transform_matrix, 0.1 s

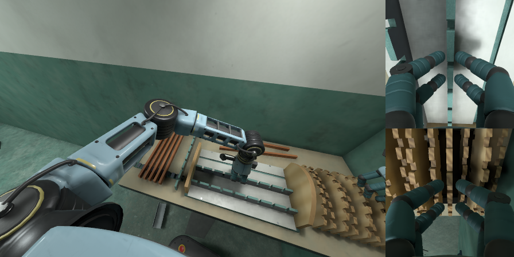R 524 -453 160, 0 0 -100, 13 -99 0, 15, tips 19 -15 131, 19 16 131, -19 16 131, -19 -16 131. L 447 -41 62, -3 -2 -100, 99 13 -3, 12, tips 19 14 130, 19 -14 131, -19 -14 131, -19 15 131. Base. Camera 129 31 618, 65 29 -70, 41 -91 0
right matrix: 0.991 0.131 -0.005 0.524 0.131 -0.991 0.004 -0.453 -0.004 -0.004 -1.000 0.160; gripper: 0.015; thumb: 0.019 -0.015 0.131; index: 0.019 0.016 0.131; middle: -0.019 0.016 0.131; ring: -0.019 -0.016 0.131
left matrix: -0.129 0.991 -0.026 0.447 0.991 0.129 -0.019 -0.041 -0.015 -0.028 -0.999 0.062; gripper: 0.012; thumb: 0.019 0.014 0.130; index: 0.019 -0.014 0.131; middle: -0.019 -0.014 0.131; ring: -0.019 0.015 0.131
base: 0.000 0.000 0.000

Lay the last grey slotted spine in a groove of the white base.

right matrix: 0.991 0.131 -0.005 0.524 0.131 -0.991 0.003 -0.453 -0.004 -0.004 -1.000 0.160
left matrix: -0.073 0.997 -0.028 0.452 0.997 0.072 -0.016 -0.031 -0.014 -0.029 -0.999 0.087; gripper: 0.014; thumb: 0.019 0.015 0.131; index: 0.019 -0.015 0.131; middle: -0.019 -0.015 0.131
